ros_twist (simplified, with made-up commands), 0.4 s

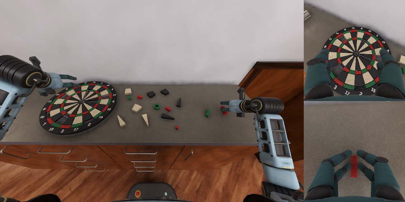R 521 -441 53, 63 -3 -78, -5 -100 0, 10, tips 19 -13 131, 19 13 131, -19 15 132, -19 -15 132. L 509 434 218, 61 35 -71, 50 -87 0, 112, tips 19 66 131, 19 -66 131, -19 -66 131, -19 66 131. Base. Head 0 47. Camera 132 0 522, 68 0 -73, 0 -100 0

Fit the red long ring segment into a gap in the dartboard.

right_twist: {linear: {x: 0.096, y: 0.065, z: 0.049}, angular: {x: 0.00, y: -0.01, z: -0.71}}
right_gripper: {position: 0.011}
right_thumb: {thumb_x: 0.000, thumb_y: 0.000, thumb_z: 0.000}
right_index: {index_x: 0.000, index_y: 0.000, index_z: 0.000}
right_middle: {middle_x: 0.000, middle_y: -0.003, middle_z: -0.001}
right_ring: {ring_x: 0.000, ring_y: 0.003, ring_z: -0.001}
left_twist: {linear: {x: 0.001, y: 0.000, z: -0.001}, angular: {x: 0.00, y: 0.00, z: 0.00}}
left_gripper: {position: 0.112}
left_thumb: {thumb_x: 0.000, thumb_y: 0.000, thumb_z: 0.000}
left_index: {index_x: 0.000, index_y: 0.000, index_z: 0.000}
left_middle: {middle_x: 0.000, middle_y: 0.000, middle_z: 0.000}
left_ring: {ring_x: 0.000, ring_y: 0.000, ring_z: 0.000}
cmd_vel: {linear: {x: 0.000, y: 0.000}, angular: {z: 0.000}}
head: {pan: 0.00, tilt: 0.00}
